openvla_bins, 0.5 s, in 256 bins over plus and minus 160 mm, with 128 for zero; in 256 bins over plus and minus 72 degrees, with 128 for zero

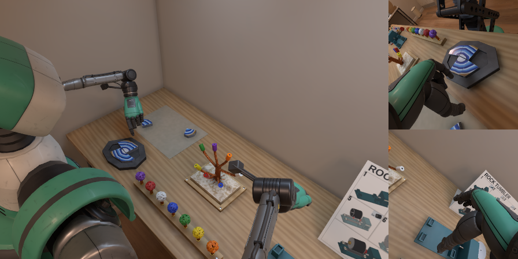R 211 204 731, 1 75 66, 70 -47 53, 96, tips 15 -12 123, 21 106 124, 4 106 125, -13 107 122, -28 104 102. L -273 -10 1285, -1 74 67, -22 -66 72, 42, tips 15 -8 124, 15 -86 125, 7 -44 74, -10 -40 65, -21 -39 59. Base. Camera 1678, -1 -76 -66

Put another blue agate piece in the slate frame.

128 128 128 128 128 128 255 128 128 128 128 128 128 128 128 128 128 128 128 128 128 128 148 102 159 125 67 72 110 128 128 128 128 128 128 128 128 128 128 128 129 128 128 128 128 128 128
